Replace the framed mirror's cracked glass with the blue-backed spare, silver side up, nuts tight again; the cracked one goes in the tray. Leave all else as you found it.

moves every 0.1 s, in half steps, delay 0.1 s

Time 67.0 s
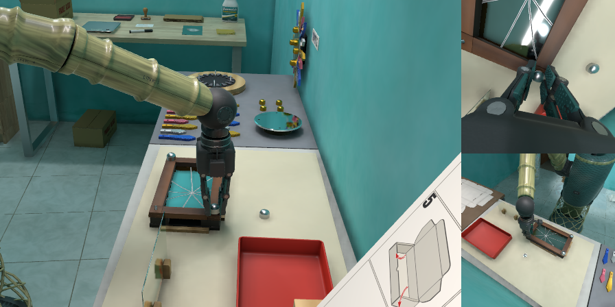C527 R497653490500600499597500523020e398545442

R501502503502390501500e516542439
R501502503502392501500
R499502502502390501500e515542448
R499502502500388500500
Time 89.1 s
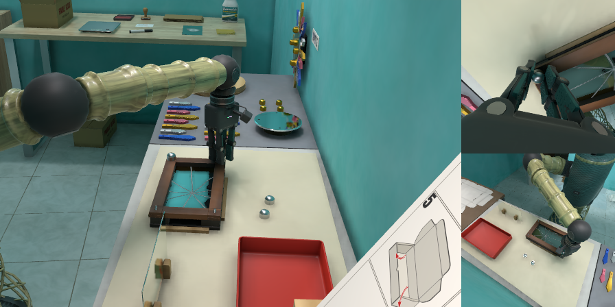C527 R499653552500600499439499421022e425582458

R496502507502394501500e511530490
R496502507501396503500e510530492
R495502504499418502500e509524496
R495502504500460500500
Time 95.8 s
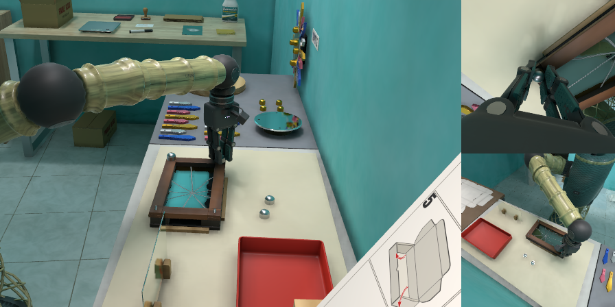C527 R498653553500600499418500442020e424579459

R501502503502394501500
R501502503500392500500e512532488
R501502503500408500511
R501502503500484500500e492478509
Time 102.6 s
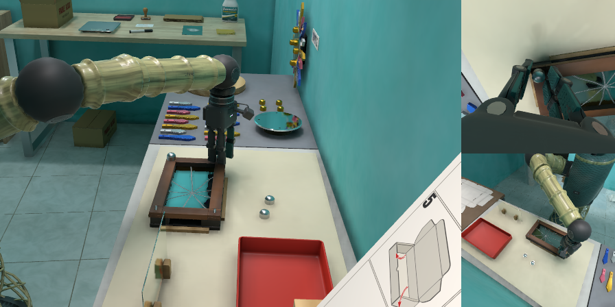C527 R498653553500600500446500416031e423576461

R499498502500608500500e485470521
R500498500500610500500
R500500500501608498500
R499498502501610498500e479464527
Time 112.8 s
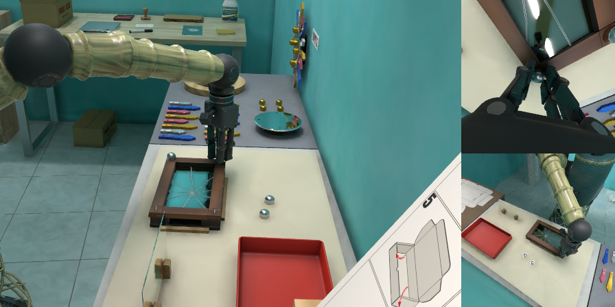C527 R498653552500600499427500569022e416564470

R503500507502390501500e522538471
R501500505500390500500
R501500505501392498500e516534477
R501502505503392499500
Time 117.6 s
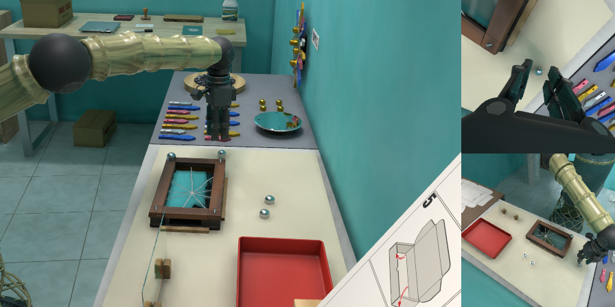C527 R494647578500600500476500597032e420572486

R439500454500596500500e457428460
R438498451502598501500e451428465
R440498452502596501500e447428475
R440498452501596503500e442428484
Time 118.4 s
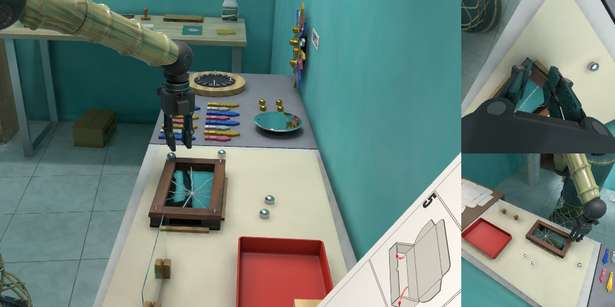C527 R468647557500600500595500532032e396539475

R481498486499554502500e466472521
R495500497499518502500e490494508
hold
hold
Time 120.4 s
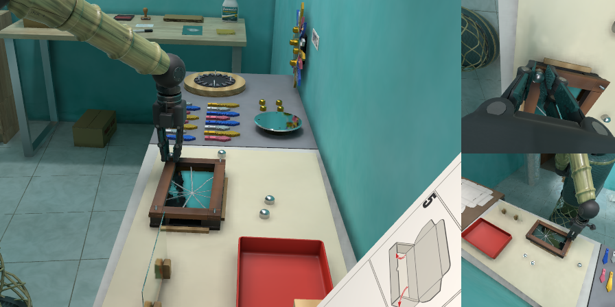C527 R465654553500600499600500499020e389534482

R499498502502390501500
R501498503501390503500e548544433
R501498503499390502500e548550436
R501500503502390501500
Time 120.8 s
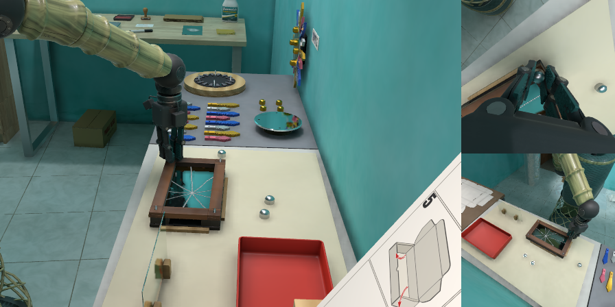C527 R464654553500600499568501573020e398541468

R499500502502390501500e540552445
R499500502500390500500
R499500502500390500500e536552456
R499500502499390502500
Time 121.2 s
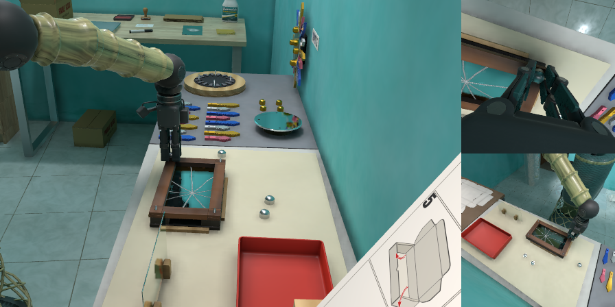C527 R464654553501600499491501600019e407551457

R499500502501390503500e533554464
R499500502500390500500e531554465
R499500502500390500500
R499500502500390500500e526550473
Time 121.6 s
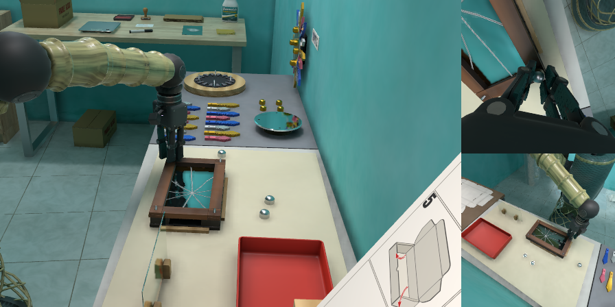C527 R464653553500600500420501560019e414563449

R499500502499390502500
R500500500499392502500e523548481
R500500500500396500500
R500500500502398501500e518540485
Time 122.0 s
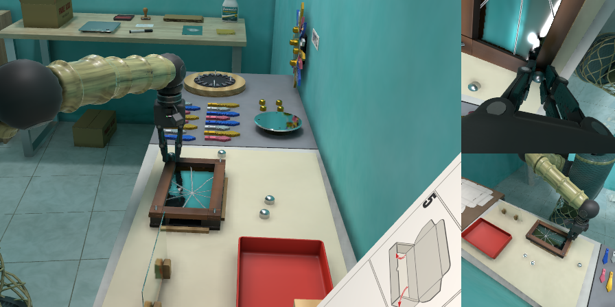C527 R464653553500600499402500481019e419573444

R499500502500396500500e517542487
R499500502500396500500
R500500500499396502500e514536492
R500500500499394502500e517542492
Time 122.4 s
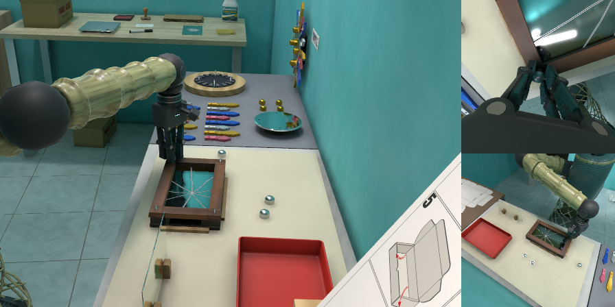C527 R464653553500600500444500417019e422581441

R500500500500394500500
R500500500500396500500e510530495
R499500502500398500500e512534496
R500500500500420500500
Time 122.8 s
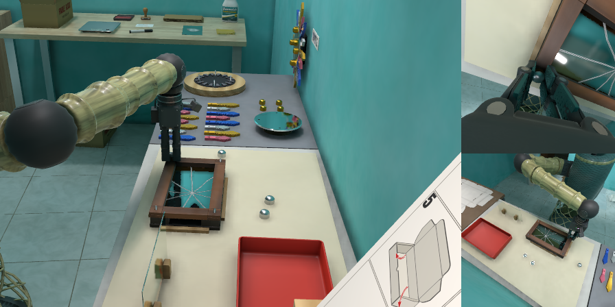C527 R464653553500600500521500402019e425588440

R500500500500462500500
R500500500500490500500
hold
hold
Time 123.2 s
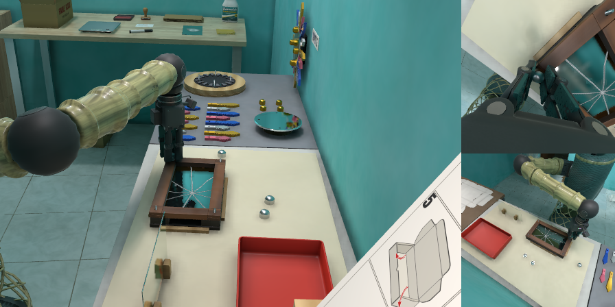C527 R464653553500600500546500411019e426591439

R500500500500544500511e498492503
R499500502500590500500
R499500502500604500500e490470505
R500498500500602500500
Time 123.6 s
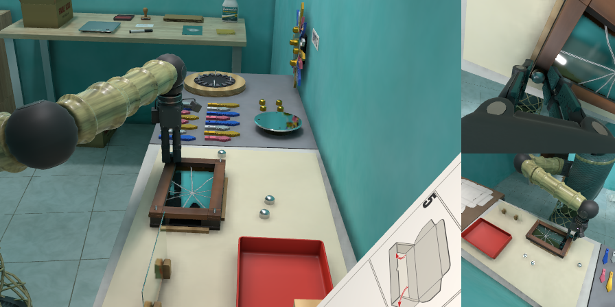C527 R465653554500600500505500400031e425588440

R500500500500604500500e489470507
R499498502500606500500
R499500502500604500500e488466509
R500498500501604498500
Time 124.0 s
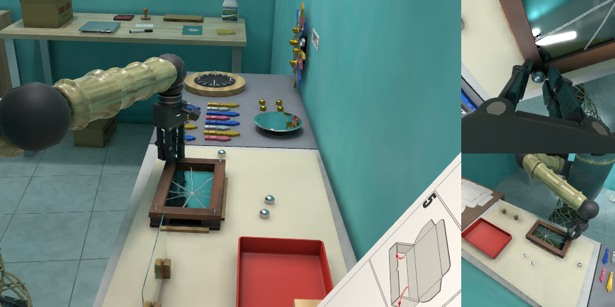C527 R465653554500600500432500427031e422581442

R500500500501604498500e485466510
R499498502502604501500
R500498500502604501500e483462513
R500498500500604500500
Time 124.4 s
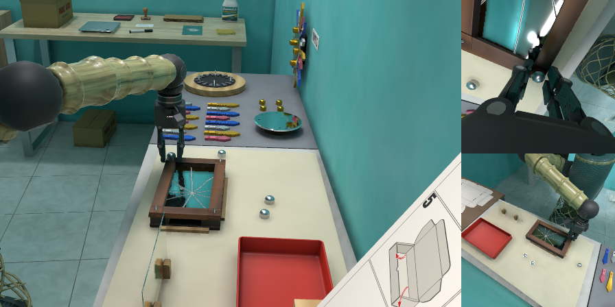C527 R465654554500600500400500498031e419573444

R499498502500604500500e480460518
R499498502500608500500
R501500498500608500500e477456523
R500498500500608500500
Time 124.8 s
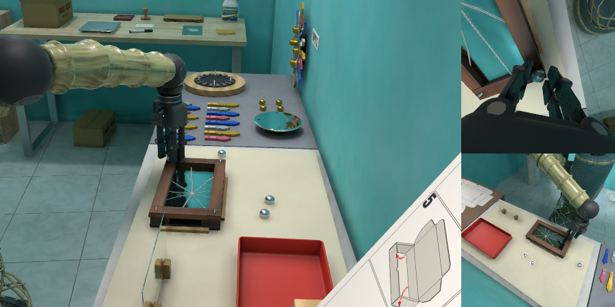C527 R465653554500600500430500571031e414564449

R500500500500610500500e472454530
R500498500501608498500
R500498500501608498500e468454537
R499498502500610500500
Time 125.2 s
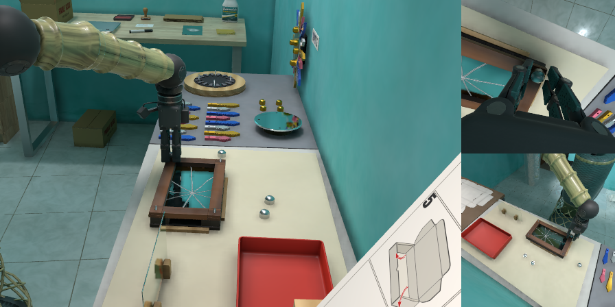C527 R465653553500600500505500600031e408553455

R499500502502610501500e465454546
R499498502502608501500e463456545
R498498499500608500500e462458552
R500500500500608500500
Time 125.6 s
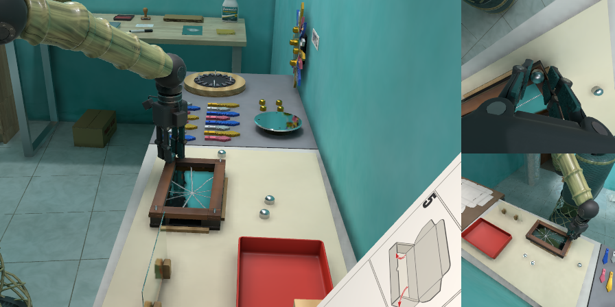C527 R464653554500600500578500563031e400543465

R499500502500608500500e456460565
R500498500500610500500e455464566
R500498500500588500500
R500498500500544500500
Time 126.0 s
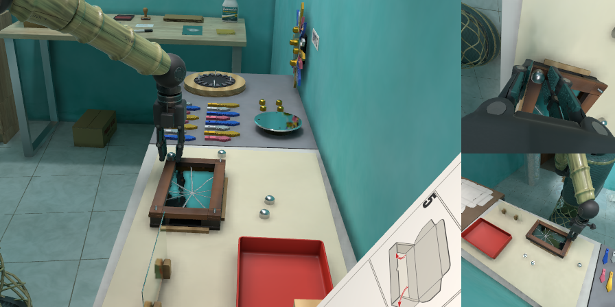C527 R465653554500600500599500486031e391535479

R500500500500490500485e503502490
R498502499500436500500e528520454
R501502498498402499500
R499500502500392500500e545538434
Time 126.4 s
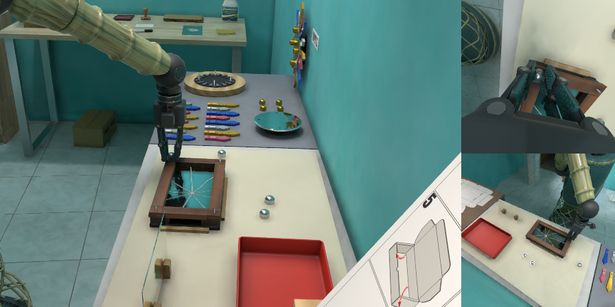C527 R464653553500600500600500507020e391535479

R499500502500388500500
R499500502500388500500e547546435
R499500502500388500500
R501500503502390501500e543552444
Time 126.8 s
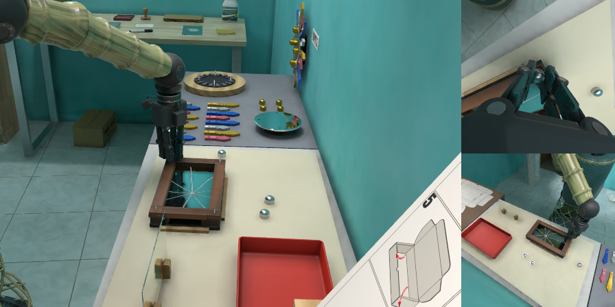C527 R464653553501600499561500579020e400543465

R501500503501392503500
R501500503500388500500e537554455
R499500502500390500500
R500500500502390501500e533554461
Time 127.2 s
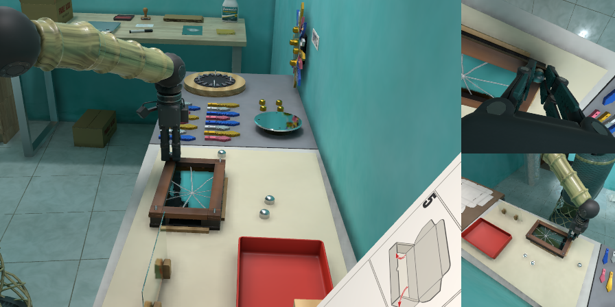C527 R464653553500600499482501598020e408554455

R502500501502390501500
R502500501500392500500e529552471
R499500502500392500500
R499502502500394500500e523546477
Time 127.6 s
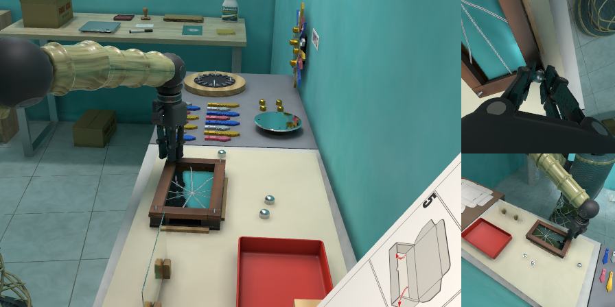C527 R464653553500600500415500553020e415565448

R499502502500394500500
R500502500500396500500e520546482
R499502502500396500500
R500502500499396502500e517542487
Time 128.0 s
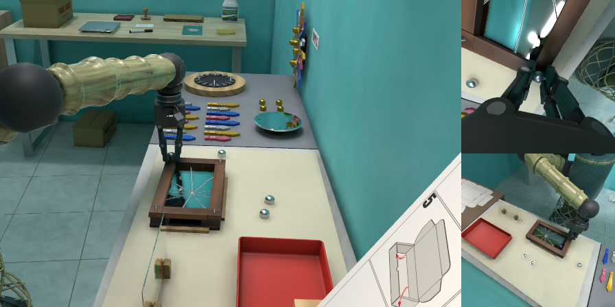C527 R464653553500600500403500476020e419574443

R500502500499396502500
R500502500499396502500e516540489
R499502502500394500500
R499502502500396500500e514538492
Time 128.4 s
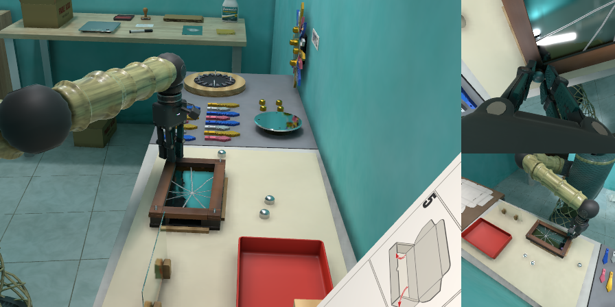C527 R464653553500600500450500414020e423582441

R499502502500396500500
R500502500500394500500e513538494
R500502500500402500511
R500502500500468500500e504512500
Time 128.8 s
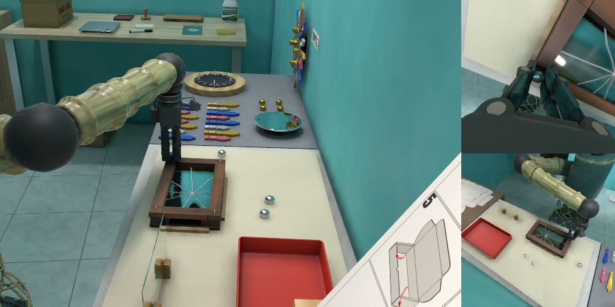C527 R464653553500600500527500404020e425590439

R500502500500552500500
R499500502500594500500e491474506
R499496502500604500500
R500500500502606501500e490470505
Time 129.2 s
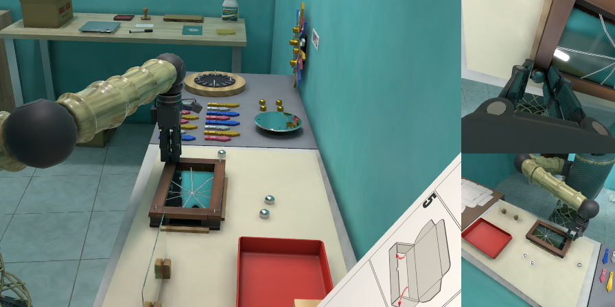C527 R464653554500600500489500401031e425588440

R500498500502604501500
R500500500500604500500e488466509
R499498502500604500500
R499500502500604500500e485464510
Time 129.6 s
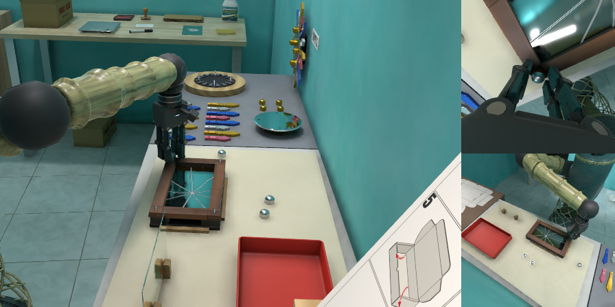C527 R465653554500600500421500439031e422581441

R500498500500602500500e485466510
R500500500500606500500e483464513
R500498500500606500500
R499498502501606498500e481458516
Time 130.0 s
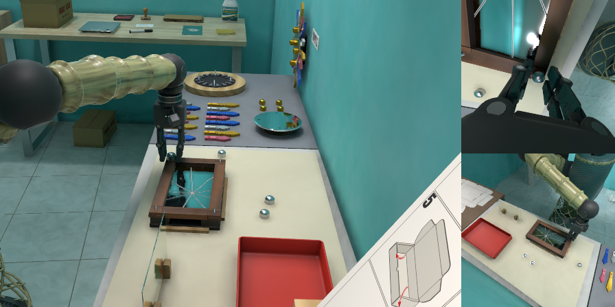C527 R464654553500600500401500514031e419573444

R499498502501606498500
R500500500500606500500e478456522
R500498500500610500500
R499498502502608501500e473454528
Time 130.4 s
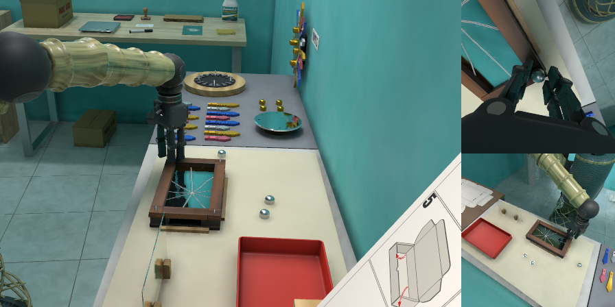C527 R464653554500600500442500581031e414563449

R499498502502610501500e471456529
R500500500500610500500e469454535
R500498500500610500500
R499498502500608500500e464452544
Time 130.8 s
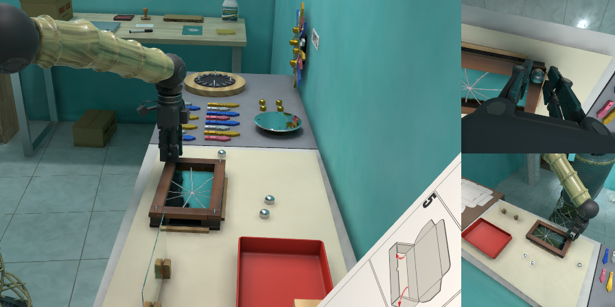C527 R465653554500600500522500598031e407553456

R500498500500610500500
R500500500500608500500e461456549
R499498502500610500500
R498500499500610500500e458460558
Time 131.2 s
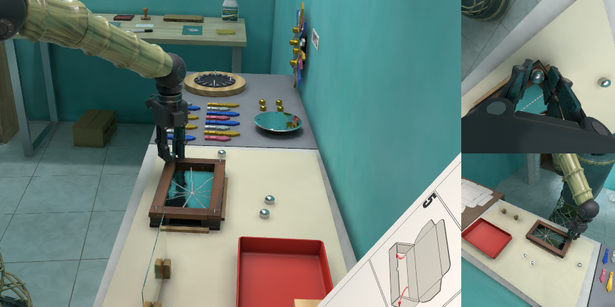C527 R465653554500600500581500558031e399542467

R500498500501608498500
R500498500501594498500e461470556
R499498502500552500500
R500500500500514500500
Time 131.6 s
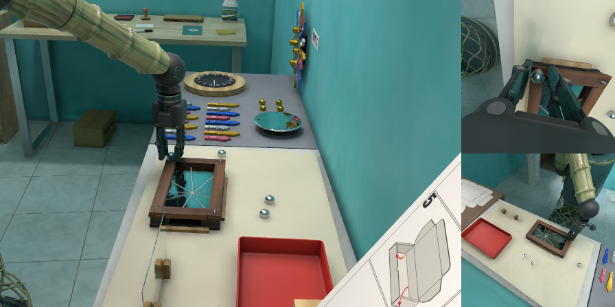C527 R464653554500600500598500481031e390534480

R501500498500502500500
hold
R499500502500486500484
R500500500500444500500
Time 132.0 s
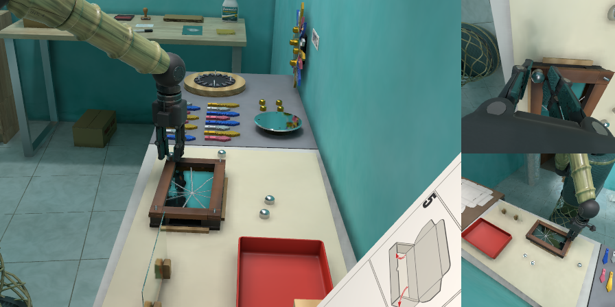C527 R464653554500600500597500476030e389534481

R501500498500406500500e539532439
R498500499500392500500e547540430
R501500498500390500500e547544435
R501500498500390500500e546546439
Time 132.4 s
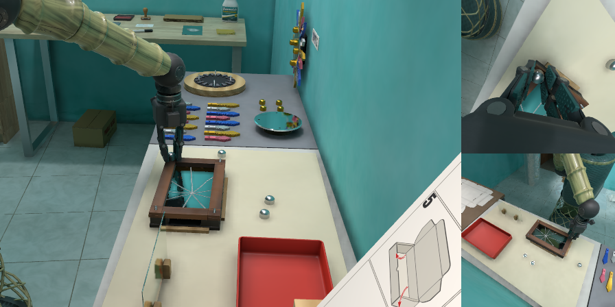C527 R464653554500600500590500543022e396539471

R500500500500390500504e543550444
R502500501500390500500
R502500501500390500500e540552454
R502500501500390500500
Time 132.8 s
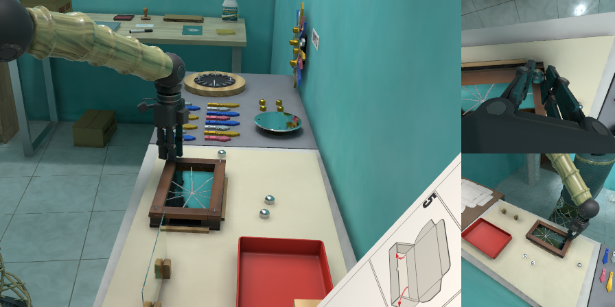C527 R464653553500600500528500596022e405549459

R502502501500390500500e536552461
R502502501500392500500
R503502502500390500500e529552468
R502502504500390500500
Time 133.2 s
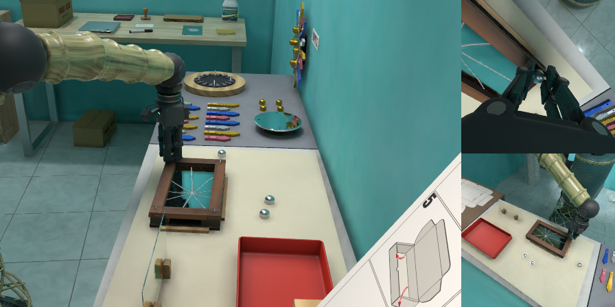C527 R464653553500600499448501585022e412559451

R502502504500390500500e526550476
R501502503500394500500
R501502503502394501500e522548478
R501502503502394501500
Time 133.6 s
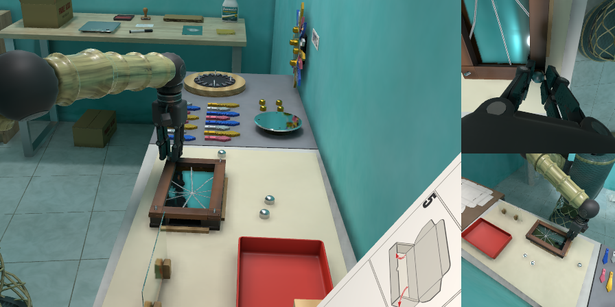C527 R464653553500600499402500520022e417569445

R500502504502394501500e520544486
R500502504500396500500e520544486
R500502504500394500500
R498502503500396500500e515538490
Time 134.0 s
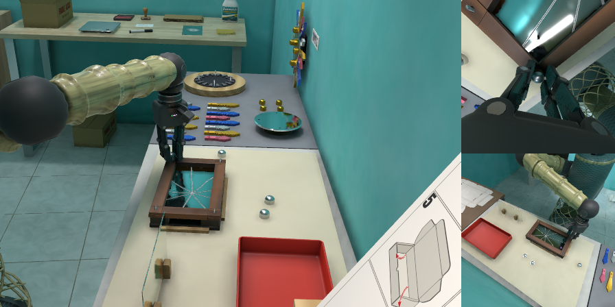C527 R465653553500600499418500443022e421579442

R498502503500396500500
R498502503502396501500e514540492
R498502503499396502500
R498502503499394502500e512536496
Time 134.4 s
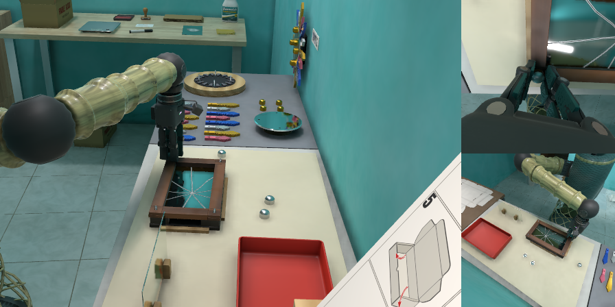C527 R465653553500600500483500401022e424586440

R496502502500396500510
R497502501500452500509e505518496
R497502501502536501500
R499500502502588501500e493478503
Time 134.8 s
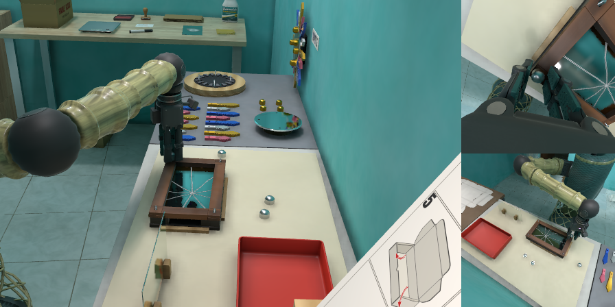C527 R464653553501600500530500405031e426592439

R499498502500602500500
R499500502500606500500e489468507
R500500500502604501500
R501500498502604501500e487468506
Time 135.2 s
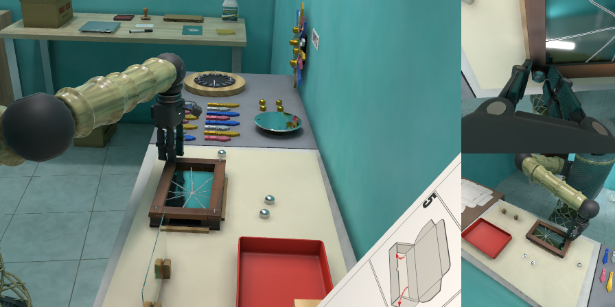C527 R464653554500600500464500407031e424586440

R499496502500604500500e488466509
R499498502500604500500
R500500500500604500500e486462512
R500498500500604500500e486466512
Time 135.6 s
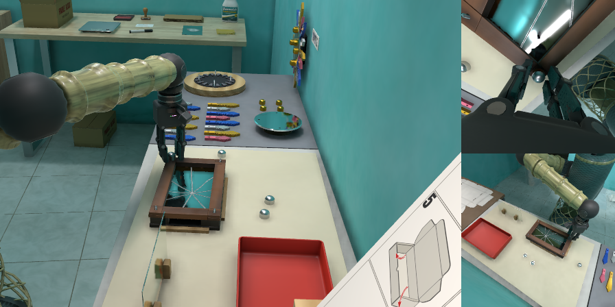C527 R465653554500600500408500460031e421578442

R500498500500604500500
R499500502500604500500e481460516
R499498502500606500500
R500500500500608500500e479458520
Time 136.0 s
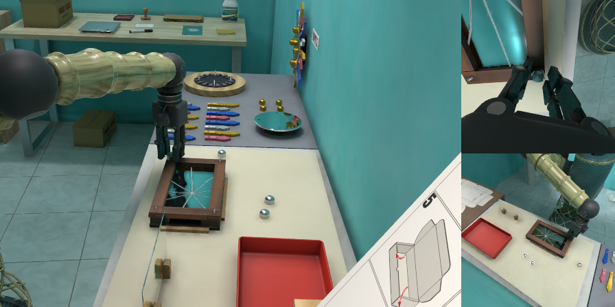C527 R464653554500600500412500548031e417569446

R500498500501608498500
R500500500501608498500e474454524
R499498502500610500500
R500498500502610501500e470454533
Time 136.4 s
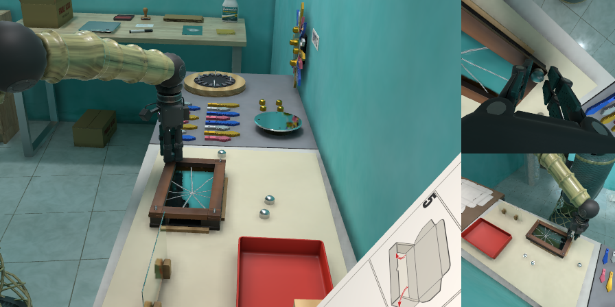C527 R464653554500600500476500597031e412559451

R499498502502610501500e469456535
R498500499500608500500e467456539
R500500500500608500500
R499498502500608500500e461454549
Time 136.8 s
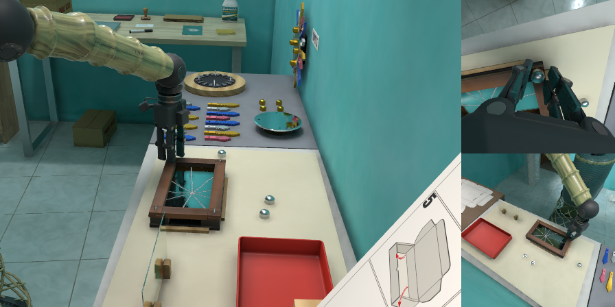C527 R464653553500600500548500588031e405549459

R500498500500608500500
R500498500500608500500e459458557
R499498502500610500500
R499500502500602500500e459466559
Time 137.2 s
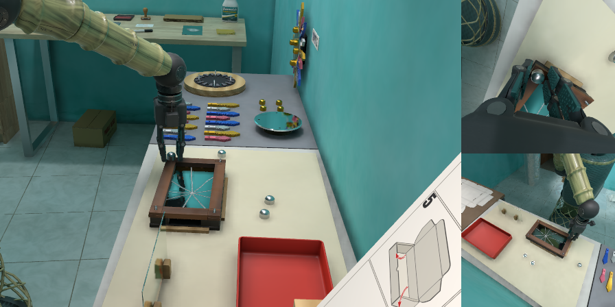C527 R464653554500600500599500514031e396539471

R500500500501564498500
R501498498500514500484
R500500500500456500500e519514472
R499500502500412500500
